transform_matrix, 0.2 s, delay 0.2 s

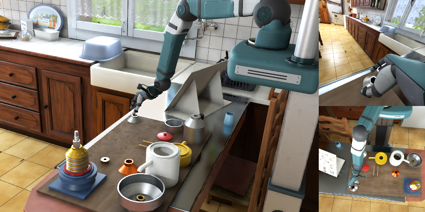R 643 -183 79, 37 29 -88, 61 -79 -1, 35, tips 16 12 124, 15 81 125, 7 43 74. Camera -49 1162 750, 35 -85 -39, -91 -40 6
matrix: 0.704 0.607 0.369 0.643 0.534 -0.795 0.289 -0.183 0.469 -0.006 -0.883 0.079; gripper: 0.035; thumb: 0.016 0.012 0.124; index: 0.015 0.081 0.125; middle: 0.007 0.043 0.074

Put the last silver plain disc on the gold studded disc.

matrix: 0.725 0.575 0.379 0.645 0.507 -0.818 0.272 -0.213 0.467 -0.005 -0.884 0.067; index: 0.015 0.082 0.125
